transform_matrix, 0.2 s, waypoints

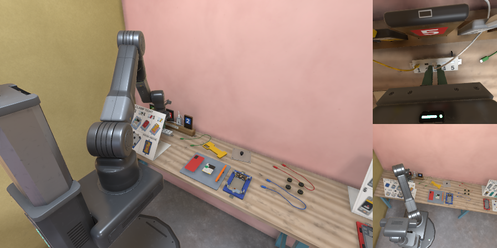R 573 215 50, 11 0 -99, 1 -100 0, 10. Base. Camera -228 -478 711, 72 45 -52, 54 -84 2
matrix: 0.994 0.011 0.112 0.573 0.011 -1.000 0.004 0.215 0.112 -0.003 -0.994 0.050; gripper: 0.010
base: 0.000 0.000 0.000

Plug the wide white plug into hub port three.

matrix: 0.994 0.011 0.111 0.571 0.011 -1.000 0.003 0.215 0.111 -0.002 -0.994 0.050; gripper: 0.001
